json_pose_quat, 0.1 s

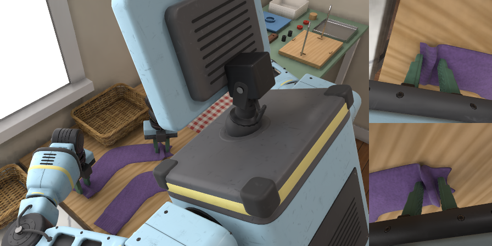R 485 -141 814, -1 0 -100, -69 -72 0, 27. L 568 142 814, 0 0 -100, 22 -98 0, 27. Base. Camera -99 432 1687, 47 -57 -68, -77 -64 0
{"right": {"position": [0.485, -0.141, 0.814], "rotation": [0.001, -0.927, 0.374, 0.004], "gripper": 0.027}, "left": {"position": [0.568, 0.142, 0.814], "rotation": [0.001, -0.994, -0.110, -0.002], "gripper": 0.027}, "base": [0.000, 0.000, 0.000]}

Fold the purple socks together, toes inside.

{"right": {"position": [0.490, -0.137, 0.810], "gripper": 0.016}, "left": {"position": [0.570, 0.135, 0.810], "gripper": 0.017}}
